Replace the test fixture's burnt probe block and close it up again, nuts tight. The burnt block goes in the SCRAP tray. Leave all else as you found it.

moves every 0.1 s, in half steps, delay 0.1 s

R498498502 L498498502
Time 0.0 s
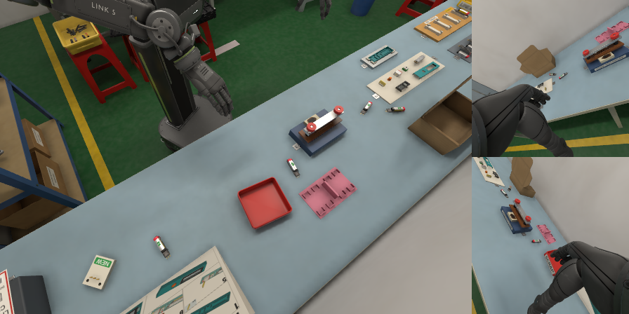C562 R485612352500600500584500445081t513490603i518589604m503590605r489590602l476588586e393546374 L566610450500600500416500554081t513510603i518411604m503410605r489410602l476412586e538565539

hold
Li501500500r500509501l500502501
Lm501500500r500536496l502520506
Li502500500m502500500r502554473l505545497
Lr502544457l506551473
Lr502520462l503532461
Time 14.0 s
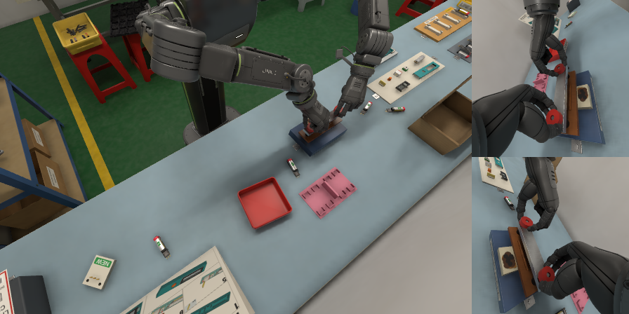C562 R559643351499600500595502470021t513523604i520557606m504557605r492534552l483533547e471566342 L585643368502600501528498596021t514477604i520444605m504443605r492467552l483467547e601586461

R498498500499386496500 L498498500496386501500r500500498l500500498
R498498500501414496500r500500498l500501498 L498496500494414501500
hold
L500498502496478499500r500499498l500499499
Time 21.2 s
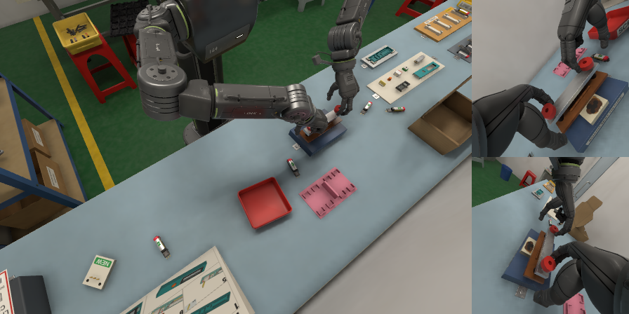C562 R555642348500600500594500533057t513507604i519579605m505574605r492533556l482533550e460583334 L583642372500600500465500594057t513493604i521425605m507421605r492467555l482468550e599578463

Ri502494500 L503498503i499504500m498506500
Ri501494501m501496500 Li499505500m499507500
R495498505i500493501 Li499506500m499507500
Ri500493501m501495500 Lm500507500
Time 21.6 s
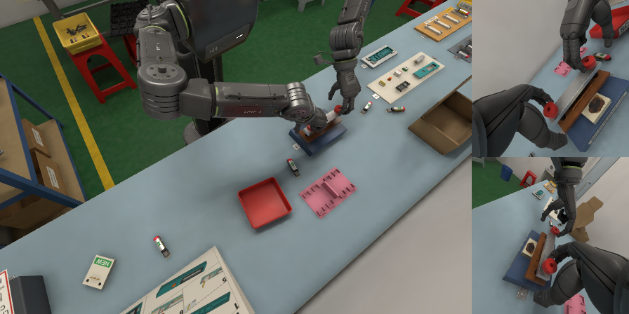C562 R555642349500600500594500534057t513506604i521577605m505575606r492533556l482533550e461582334 L584642372501600500465500594056t513493604i521425605m505424605r492467555l482468550e599578463

Ri500492500m501494499 Li499507500m500507500
Ri499492500
Ri499491500m501494499 Li498508500m500507499
Rm501494499 Lm500508499
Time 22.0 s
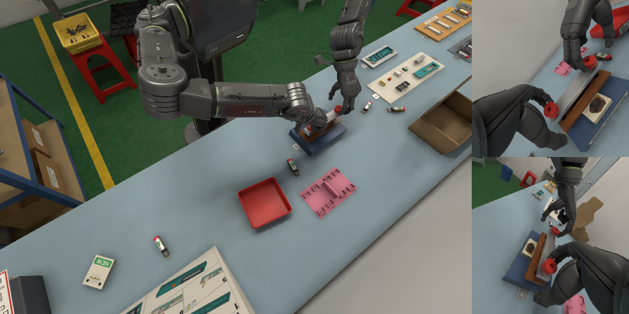C562 R555642349500600500594500534056t513506604i521575605m505574605r492533556l482533550e461582334 L584642372501600500465500594055t513493604i521425605m505425606r492467555l482468550e599578463

Ri499491500m501493499 Li498509500
Ri499490500 Lm500508499
Ri498490500 Li499509499m500508499
R488498511i498489500m501493499 L503498512i499510499
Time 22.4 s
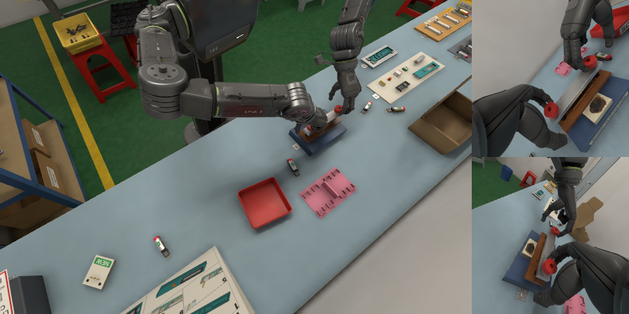C562 R555642349500600500594500534055t513506604i521575605m505574605r492533556l482533550e461582334 L584642372501600500465500593055t513493604i520426605m505426605r492467555l482468550e599578463

R479498527 L519498520m500508499
R469498536m501492499 L525496531i498511500m500508499
R459498529i499490499 L519496539
R456498512i499498499m500488499 L503496542i498514500m500497500
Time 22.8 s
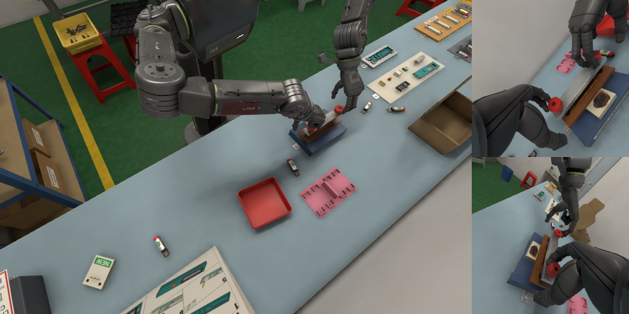C562 R553642352501600500594499534052t513506604i519566605m506577605r492533556l482533550e460581334 L588642374501600500464500593052t513493604i519424605m505434604r492467555l482468550e600578466

R457498493i500506500m499487499 L486498538m500494501e500498527
R465500473i501508501m498490499e472506494 L469500527
R480500457e483508496 L457500511i502496500
R499500447m498499500 L450500497i502492501
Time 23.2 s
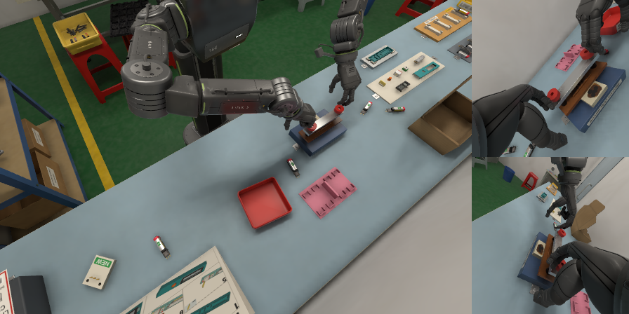C562 R547641351501600500594499534048t513506604i520570605m507565604r492533556l482533550e454581333 L585642380501600500464500593047t513493604i518437605m505429605r492467555l482468550e600578472

R516504443i500501500m498502501 L445500481i501492501m500499500
R528504449m498504501 L453502471
R535504464m498506501 L463502461i500498500
R537504482i499505500m500506501 L482504457m502492501
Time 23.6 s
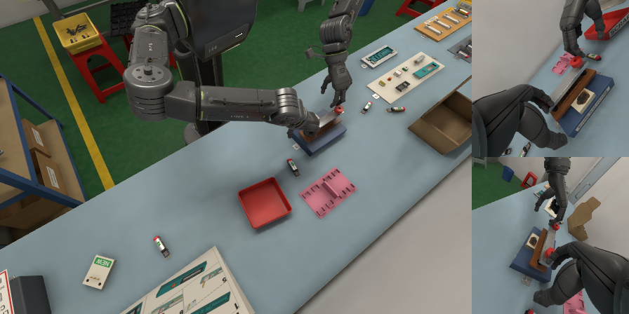C562 R549641343501600500594499534047t513507604i520567606m505566605r492533556l482533550e454583332 L578641378501600499464501593048t513493605i520429606m504435604r492467555l482468550e600577467

R537502502i500506499 L502504461m502489501
R530500524i501505499m501503500 L523502472m502488501
R514498546 L541500491m501491501
R495496561i501502500e505476505 L553496509
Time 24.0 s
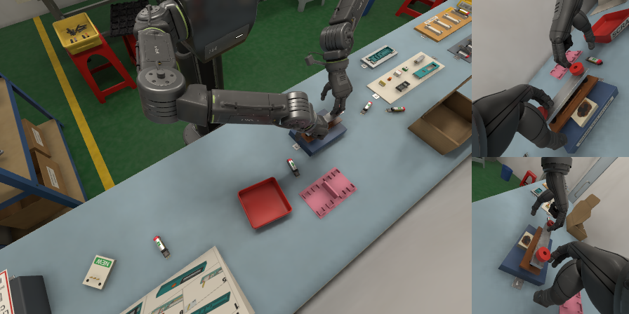C562 R555642343500600501594500534053t513507604i519574605m505571605r492533556l482533550e460585333 L578642371501600500465500594053t513493605i520428606m507427605r492467555l482468550e599577461

R480496566i501498501e493470504 L559496524
R469496556i501494501 L550498532m498503500
R461498537i500494501 L533498540m498505500
R456498514m501491500 L511498543i498509500m498505499
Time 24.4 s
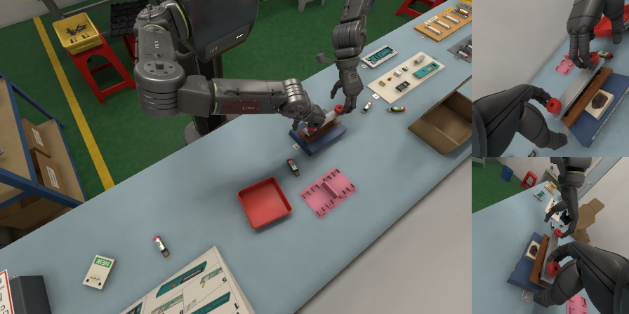C562 R553642352500600500594500534057t513506604i520574605m506579605r492533556l482533550e460580334 L587642374500600500465500594059t513493604i521420605m506423606r492467555l482468550e600578466

R457498493m499491500 L490498539i498511500m499504499
R467500472m499493500 L472498529i500512500
R480500457 L454498514m500501500e500496498
R498500445 L444500498i501505500e497488476
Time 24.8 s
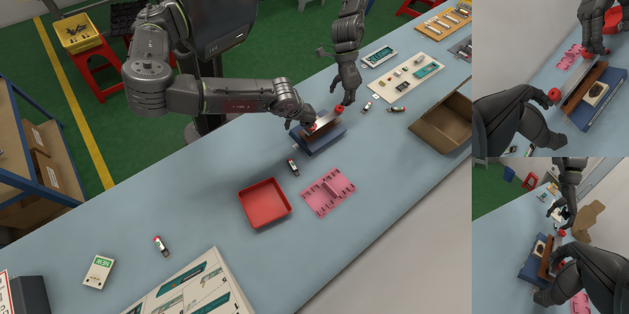C562 R547641352500600500594500534051t513506604i520572606m507569605r492533556l482533550e454580333 L586641380501600500464500593052t513493604i518431605m505427605r492467555l482468550e600579472

R516500441m498502500 L443502482i501499500
R528502449m498504500 L452502470i501496500
R533502466m498504500 L465504463
R537502484i500504499m500503500 L483504459m502492502
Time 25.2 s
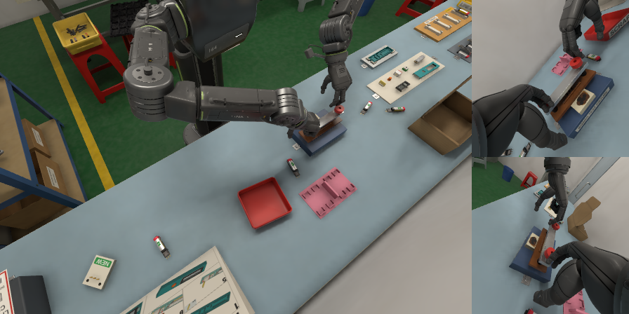C562 R549641343501600500594499534049t513506604i520568606m505569605r492533556l482533550e455583332 L577641378501600499464501593048t513493604i520430605m504434604r492467555l482468550e600577467

R537502502i500506499 L504504462i500498501m501491502
R530500524e533488509 L523502474m500493501
R512498546i500504500e520480508 L539496493
R504496554i501502500m500501500 L545496500
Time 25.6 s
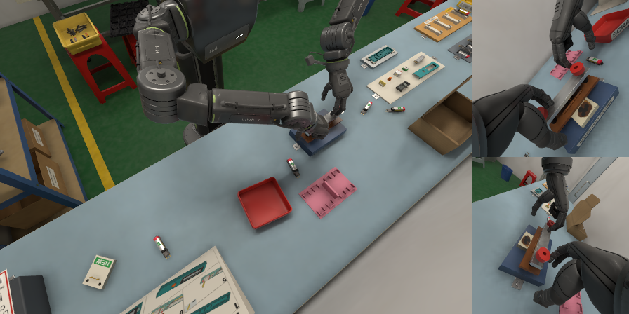C562 R555642343500600501594500534053t513507604i519574605m505571605r492533556l482533550e460584333 L578642371501600500465500594055t513493605i520428606m506424606r492467555l482468550e599577461

R508496545 L539496493m499502500
R517496531t500505500i501498501m500495500 L525496482t500495500i500503500m499499500
R522498518i500499501m501500500 L515498476i500498500
R521498510500514500500t500505500m500501500 L509498477500514500500m500498499
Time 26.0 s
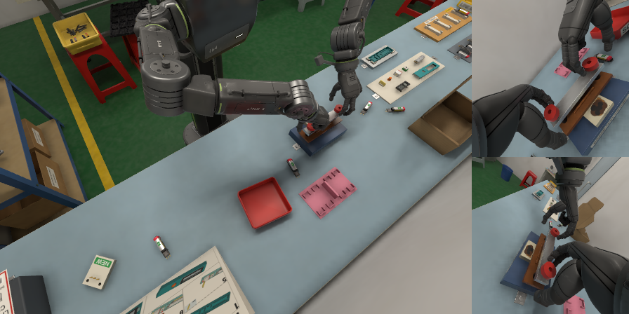C562 R557641350500600500594500534051t513509604i520576605m505570605r492533556l482533550e463581334 L584641370500600500464500593053t513491605i520429606m505422606r492467555l482468550e599578462

R513498505500542500500t500504500 L505498487500542500500t499496500e500500500
R505496503500570500500t500501500m500499500 L501498496500570500500t500499500i500500499m500501500
R499496504500586500500t500505500i500497500m500495500r500500499l500500499e527408539 L500496500498588500500t500494499i499504499m500504500r500499499l500499499
R497498503500594500500t500502500m500496500l499500500e529428537 L500496500498594500500t500498500i500502500m500505500r500500501l501500500
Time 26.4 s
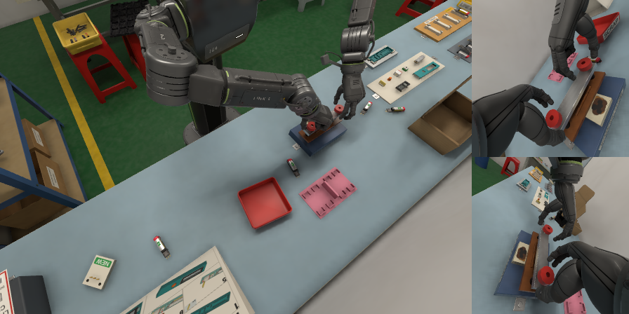C562 R559641351499600500599501510048t513513605i520575606m505571605r492533556l482533550e466575337 L585642368500600502488499599051t513487605i520426605m505422605r492467555l482468550e599578461

R498498502500598498500i500492500m500495500l500500501 L500496498498598498500i500506500m500509500
R500498500499584496500t500503500i500496500m500495500l500500501 L500498498498584500500t500498500m500505500l500500501
Ri500496500m500495500 L498498498496552501500i500505500m500505500
Rt500503500i500495500m500495500 L496498501t500497500i500505500m500505500
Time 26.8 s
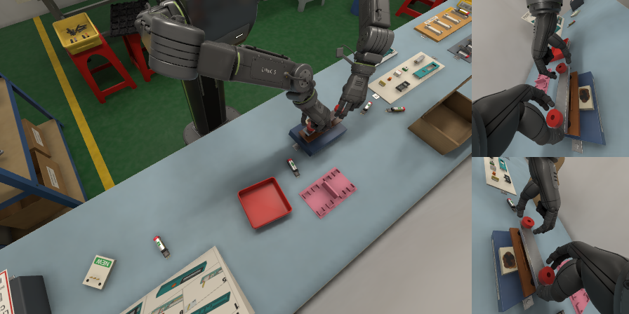C562 R559641351499600500592501462038t513516605i520569606m505564605r492533555l482533550e471565343 L586641368501600501537499593040t513484604i520432605m505430605r492467556l482467550e600584461

Rt500503500m500495500 L496498501498506500500t500497500i500505500m500505500
R496498501t500504500i500495500m500495500 Li500505500m500505500
Ri500494500m500495500 Lt500497500i500505500m500505500
Rt499504500i500494500m500495500 Lt500497500i500505500m500505500
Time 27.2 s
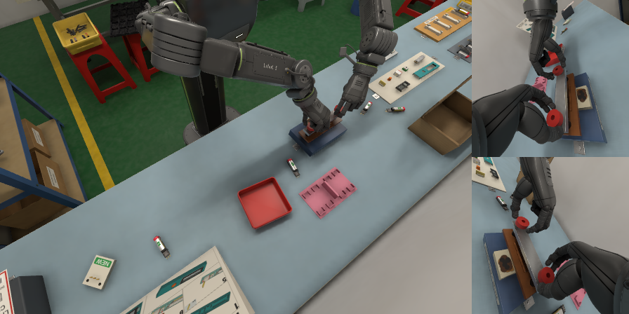C562 R559641351500600500590500456028t513520605i520563606m505559605r492533555l482533550e472565343 L586641368500600500542500591032t513481604i520438605m505436605r492467556l482467550e601586461

Rt499500500i500494500m501500500 Li500505500m500505500
R496500501500482500500i500493500m500501500 L497498503500484500500t500502500i500505500m500505500
R496500501500446500500i500493500 L497498503500448498500i500501500m500505500
R496500501500414500500t500503499i500498499m500498499 L498498500500414498500m500505500
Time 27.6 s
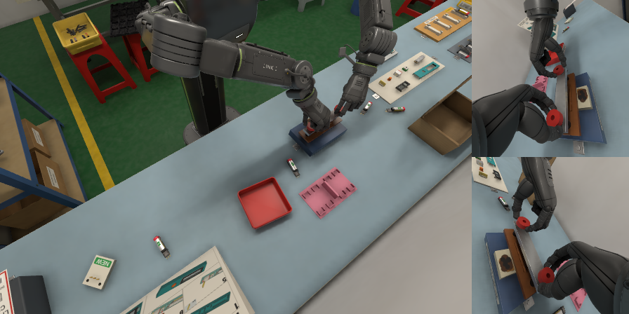C562 R559641351500600500592500460025t512519605i520556606m506558605r492533555l482533550e472565343 L586641368500600500538500593026t513481604i520443606m505442605r492467556l482467550e601585461

R498498500500394500500t501509498i499495498m500495499l500500499e461594451 L496498501500394500500t500498500i499502500m500501500
R498498498500388498500t501515496i498492497m500492498r500500498l501500498 L496498501498388500500t500491498i499507498m500503498r499499498l500500499e490468482
R497496497502406498500t502518495i498490497m499491497e477616462 L496494499496408499500t501484496i499510497m500506497r500500497l501500498
R498492498503436495500r500500497l501500498 L498492498496436499500t501483495i499511497m500509497
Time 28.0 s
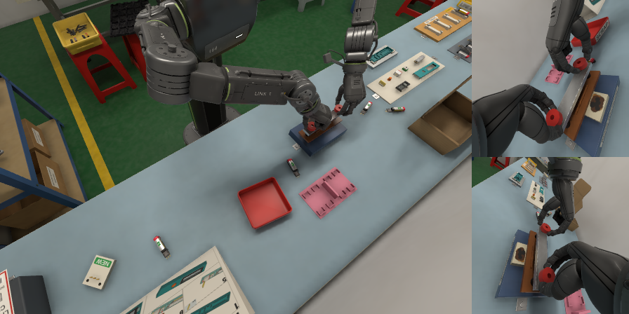C562 R559641351499600499599502515022t513522604i520555605m505557605r492533554l482533549e466575337 L585642368500600502483498599024t513479604i520443605m505443605r492466555l482467550e599578462

R498490498502462498500l501500498 L498488500496462499500r500500498l501500498
R498488500500476498500t500517495r500500498 L498488502498476498500t502484496r500500498l500500498
R498482500500484500500t500516496i499491498r500500498l500500498 L498482500500484500500r500500498l500500498
R498474500t499512497i499493498m500494498r500500498l500500498 L498474500r500500498l500500498
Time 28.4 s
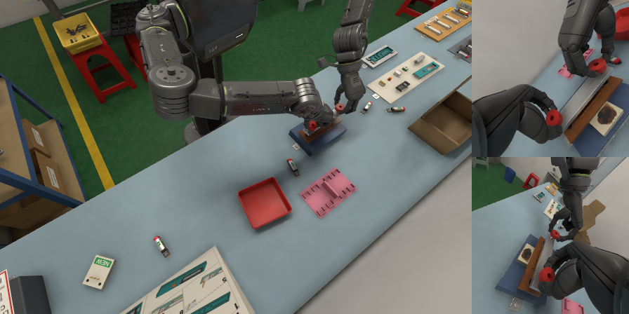C562 R559640351500600500593500538021t513522604i520555605m505556605r492533551l483533547e465585335 L585640368501600499460501592022t512479604i521445605m506444605r492466552l482467547e599577460

R498476500r500500498l500500498 L498476500
R496484501500498500500i499494498r500500498l500500498 Lr500500498l500499498
L498492502
hold
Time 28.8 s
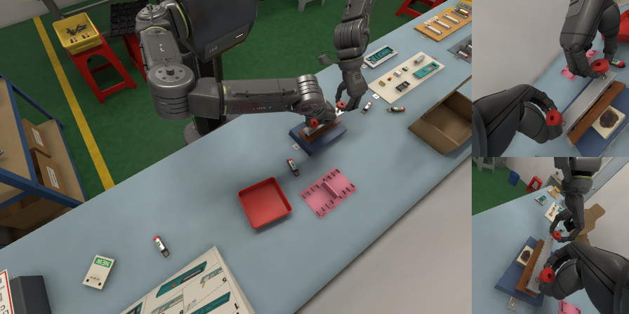C562 R559637351500600500591500540021t512522604i520555605m505557605r492533549l482533544e465585335 L585637368500600500458500591022t513479604i521445605m506444605r492467550l482466545e598575459

Lr500499498l500499498
Rr499501499l500501499
R497492505 L497492505
R492476510500504500500 L498474511500502500500
R484470522500510500500 L502466526500504500500t503483495r499499499
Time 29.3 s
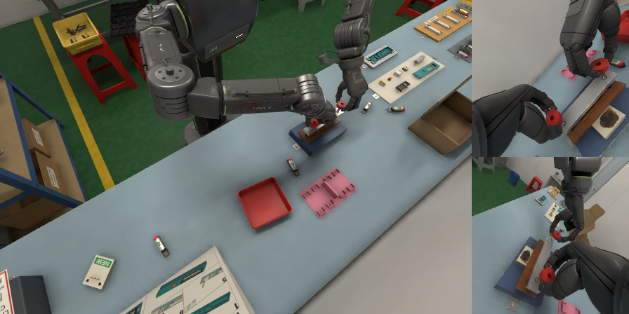C562 R559637351500600500591500541021t512522604i520555605m505557605r492534548l482533543e465584335 L585637368500600500458500591022t513479604i521445605m506444605r492466548l482465543e598575460

R468490540500522500500r500501499l500501500e476460501 L507482552500510500500
R454520559498532500500t501514496 L513508579500514498500
R440550579500540500500t501515496i499493498m500493497r500501500 L516538601500518500500
R433570586500544500500t501517495i499492498m500492497r500501500 L517564605500518500500
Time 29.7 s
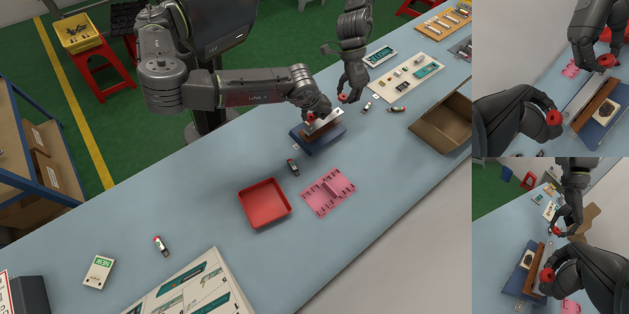C562 R555635356500600499595500531021t512522604i520555605m505557605r492535547l482534543e462579335 L587634374501600500462500592022t513479604i521445605m506444605r491465547l482465543e599576468

R431584589502544500500t501518495m500491497 L516592591500516500500e504550585
R441594576504538499500r500501499 L511610567500512500500e504552554
R460602552503526497500 L504616538e505548515
R479600527 L500608518
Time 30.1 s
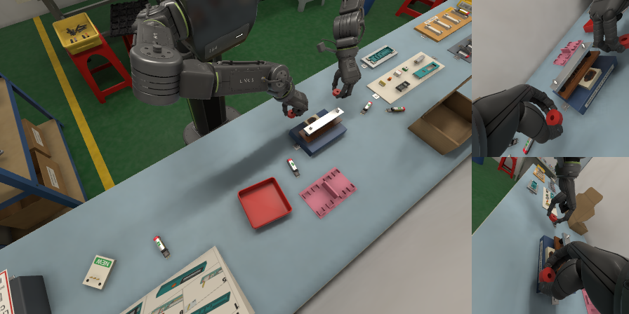C562 R545648369499600499600501508021t512522604i520555605m505557605r492536547l482535543e460575335 L590647389501600499470501596022t514479604i521445605m506444605r491465547l482465543e601584483

R490582512t501515496m500492497 L497584507
R495558505t500509498i500496499m500495498 L497558503t501490498i499505499m499504499r500499500
R497532503500502500500t500502500i500499500m500499500 Lt500498500i500501500m500501500r500499500
Rt500499500i500501500m500501500 L498514500t500501500i500499500m500499500r500501500
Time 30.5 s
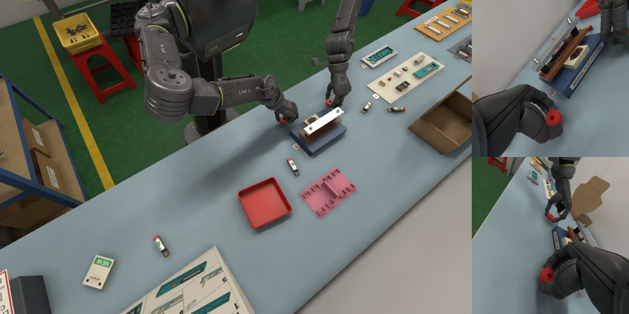C562 R543662372500600500600500502021t512522604i520555605m505557605r492536547l482535543e462586333 L590662391500600500472501596022t514479604i521444605m505444605r491465547l482465543e601590482

Rt500499500i500502500m500502500 Lt500501500i500499500m501499500r500501500
R498492500t500499500i500502500m500502500 L498492500t500501500i500498500m500498500
R498470500t500498500i500503500m500503500 L498472500t500502500i500497500m500497500
R500452498500502500500t501493500i500508500m500507500r500499502l500500501 L498446500t500507500i500492500m500492500r500500501l500500501
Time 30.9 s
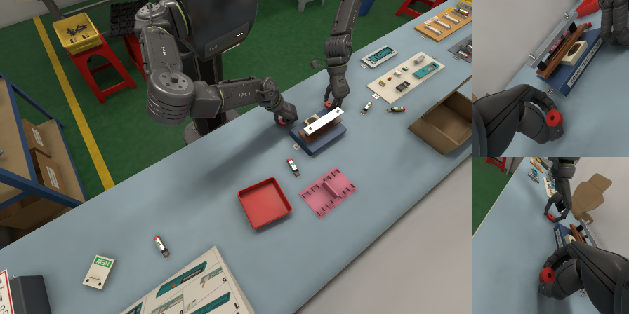C562 R543664373500600500600500501025t511520605i520557606m505559605r492536547l482535543e463588333 L590664391500600499472501596026t513481604i521442606m506442605r492465547l482465543e602591482

R505444497500508500500t501493500i500509500r500499503l501498502 L500418502500498500500r500501505l500501502
R517446492500518500500t501498500i500503500m500501500r500500505l500499504 L510404510500494500500t500504500i499495500r500501504l500502505e491464524
R528450488500530500500t500498500i500502500m500501500r500500504l500499503 L533404519500482500500
R539450483500540500500t500499500 L556412531500472500500t499502500i499497500m499497500r500499503l500500502
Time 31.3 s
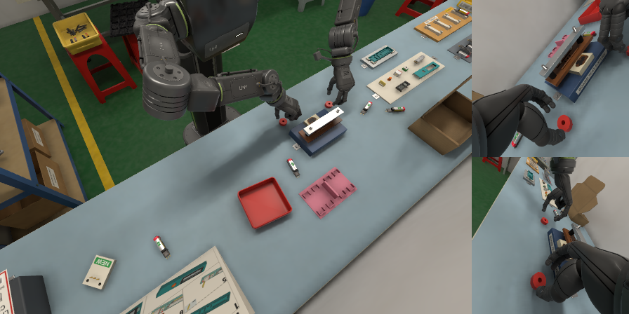C562 R544656372500600500600500497038t512514605i520565606m505565606r492535550l482533545e462583334 L591653392501600499471501596040t513487604i521435606m506435605r492466551l482466545e601587485

R547448479500546498500r500500502l500500501e539472520 L574424539502464500500t499508500i500492500m499492500r500499503l501500501
R549446479500548498500l500500501 L576434541500462500500t500511500i500489500m500490500r500500504l501500501
R549446479498550498500r500500502 L567448536500468500500r500500502
R549446479500550500500l501500501 L549462528500476500500l500500501
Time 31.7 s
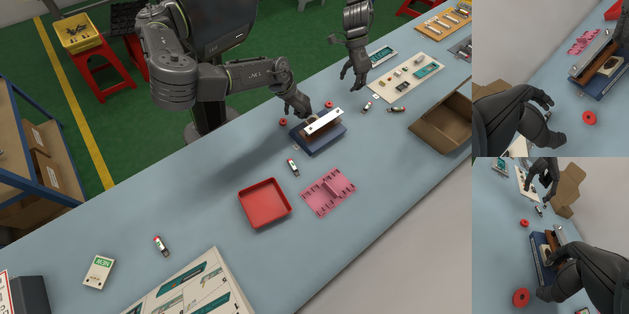C562 R551648369500600500597500474039t512513605i520565606m505566606r492535553l482533548e467578337 L601640397500600499454501589054t512494605i520427606m505427606r492466554l482467548e599585493

R548448477500550500500l501500501 L528478516502484500500l500500502
R550446477500550500500r500499501l500500501
R550446477500550498500l500500501
R549446479500550498500l500500501
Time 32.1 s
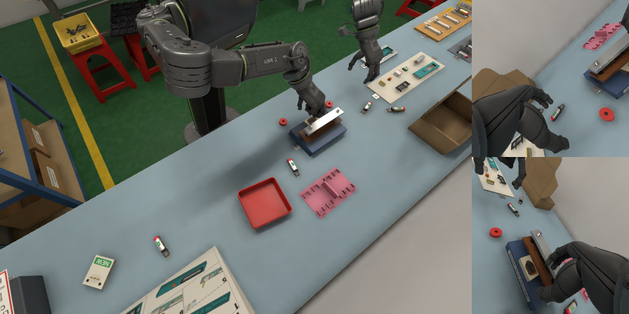C562 R559640365500600500585500448040t512513605i520565606m505566606r492535555l482533549e475574341 L608635401500600500445500583062t513498604i520423606m506424605r492466555l482467550e598585496

R549450479498550498500e555474543
R545462480498548500500e556468551
R539490481498542500500e556478549
R531518485500534498500e547498537
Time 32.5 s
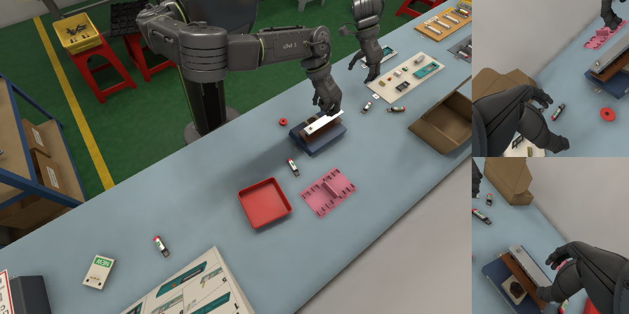C562 R568632361500600500568500426040t512513605i520565606m505566606r492534555l482533550e484570348 L608635401500600500444500583062t513498604i520423606m506424605r492466555l482467550e598585496

R518542490500522498500e538516522
R509548494
R502536500
hold
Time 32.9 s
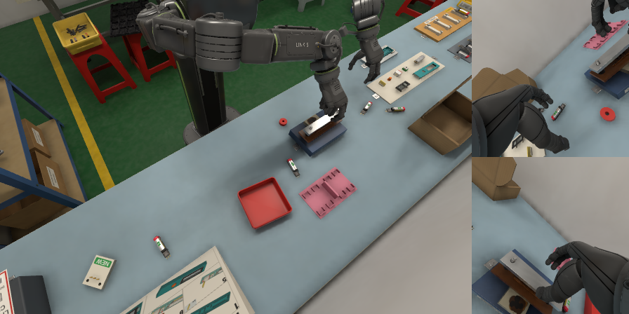C562 R572637359500600500556500417040t512513605i520565606m505566606r492534555l482533550e490571352 L608635401500600500444500583062t513498604i520423606m506424605r492466555l482467550e598585496

hold
hold
hold
R498514498
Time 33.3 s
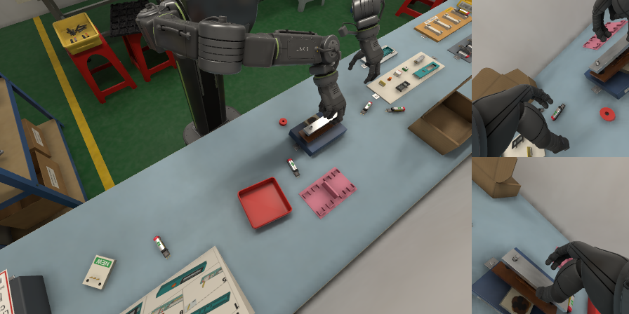C562 R573639359500600500555500417040t512513605i520565606m505566606r492534555l482533550e491572352 L608635401500600500445500583062t513498604i520423606m506424605r492466555l482467550e598585496

R498528498500502500500
R498536498
R496536499t500503500i500496500m501497500
R496526501t500505500i500494500m501495500
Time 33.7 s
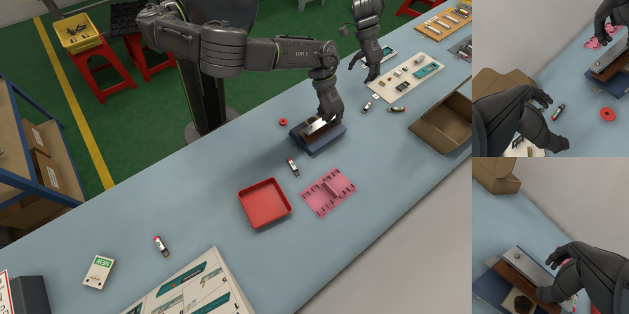C562 R573643359500600500555500416039t512513605i520565606m505566606r492534555l482533550e492574352 L608635401500600500445500583062t513498604i520423606m506424605r492466555l482467550e598585496

R496516501t500505500i500493500m500495500
Rt500505500i500493500m500494500
Rt500505500i500493500m500494500
Rt500505500m500494500
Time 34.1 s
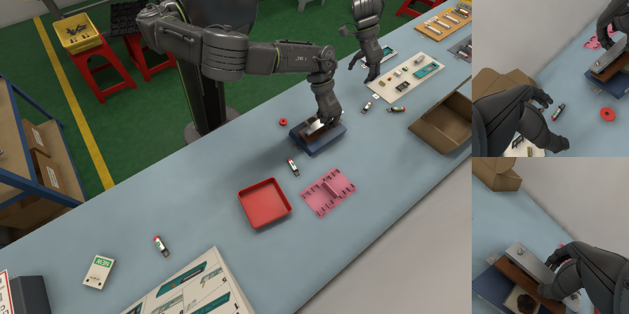C562 R573646359500600500555500416027t512519605i520557606m505559606r492534555l482533550e492576352 L608635401500600500445500583062t513498604i520423606m506424605r492466555l482467550e598585496

Rt500500499i499499499m500494499
R496500501t501510498i499493498m500496498
Rt502519495i498489497m499493497r500500498l500500498
Rt503526491i498486495m499490495l501500498
R496496501i498486496r500500497
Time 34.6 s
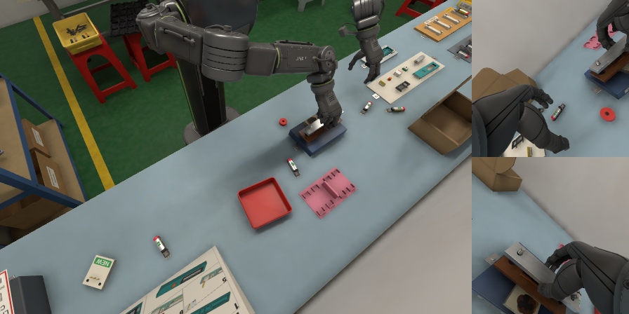C562 R573646359500600500555500416023t513520605i520556606m505556605r492534555l482533549e492576352 L608635401500600500445500583062t513498604i520423606m506424605r492466555l482467550e598585496

R498476500t502525492m500489496l501500498
R498452500t502524492m500489496r500500498
R498432500i498485495r500500498l500500498e491464506
R496418501
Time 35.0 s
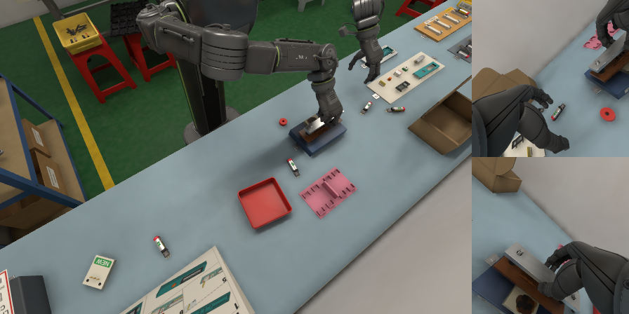C562 R573643359500600500555500416022t512521604i520556606m506556605r492534552l483533547e492575352 L608635400500600500445500583062t513498604i520423606m506424605r492466555l482467550e598585496

R496408501r500500498l500500498e486448511
R492402500e483438518 L495498497
R478414495r500500498l500501498e472440510 L482498482e504486479
R459438489e458452497 L465498463e509476455
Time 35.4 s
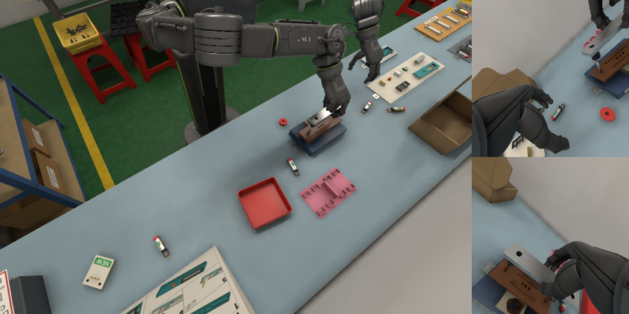C562 R572630359500600500555500416022t512521604i521555606m506556605r492534550l482533545e489567353 L608635400500600500445500583062t513498604i520423606m506424605r492466555l482467550e598585496

R428478479e441470474 L441498435e512466426
R403514470r500501499l500501499e425486457 L424498414e513462399
R384540464e413498448 L411500401e508462379
R375552462e404506447 L407500395e502462370
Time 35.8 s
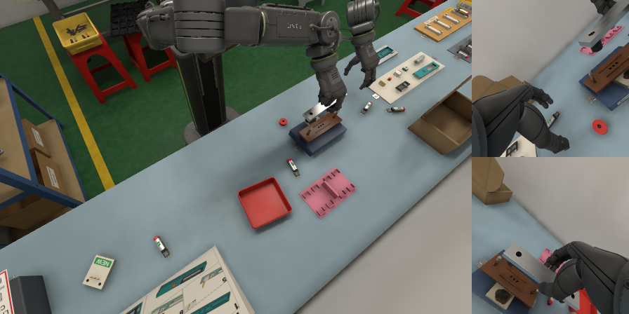C562 R563624356501600500555499416022t512521604i521555606m506556605r492534548l482534543e480560351 L601635392500600500444500583062t513498604i520423606m506424605r492466555l482467550e599580485

R371556463e401512448 L405500394498502500500e491470367
R369556463t504525491r499501499e396518453 L405500396e482476365
R367556464e392522456 L406500398e473484367
R369558463e389534461 L411502403e468488374
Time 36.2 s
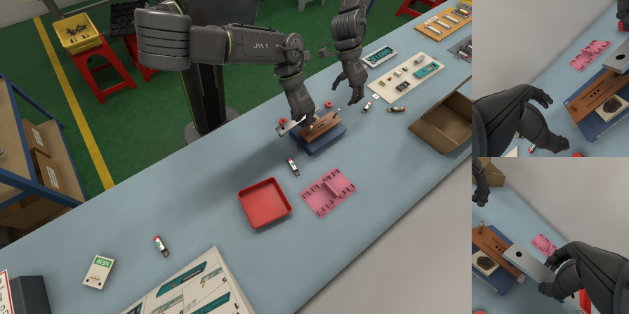C562 R544632350501600499555499416022t512521604i521555606m506556605r492535547l482535543e464561342 L586636375500600500445500583062t513498604i520423606m506424605r492466555l482467550e599575464

R382568467e400550463 L427516422e471500396
R402580474500500502500 L447536444e476514419
R435592484 L469550470
R466596493 L487556487
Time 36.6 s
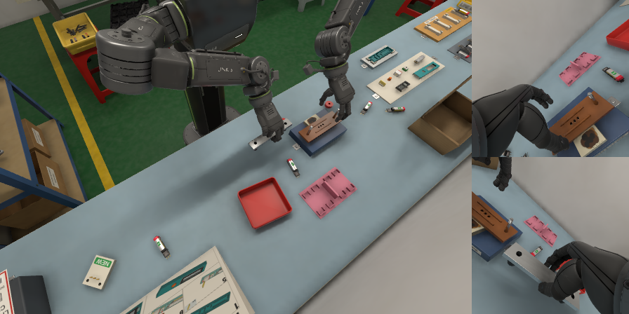C562 R524643344501600500555499416022t512521604i521555606m506556605r491535547l482535543e447568336 L574638361500600500445500584062t513498604i520423606m506424605r492466555l482467550e594574446

R488580501 L495542497
R497558503t503519495i498489497m499491497r500501500
R498534502t501506499i499496499m500497499r500501500
Rt500499500i500501500m500501500r500499500
